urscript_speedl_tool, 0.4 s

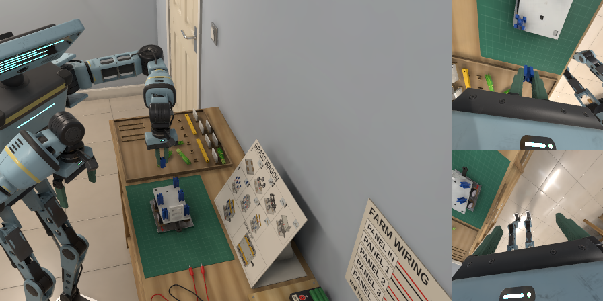R -371 888 999, 0 100 0, -42 0 -91, 110. L -189 1086 1408, 1 100 1, -95 1 -31, 17. Base. Camera 1220, 3 59 81, 100 -5 0

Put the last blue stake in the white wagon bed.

speedl(in_tool([0.000, 0.000, 0.000, 0.00, 0.00, 0.00]), a=5) # right
rq_move(0) # right
speedl(in_tool([0.173, 0.092, 0.047, 0.00, 0.00, 0.00]), a=5) # left
rq_move(255) # left
set_base([0.000, 0.000, 0.000])
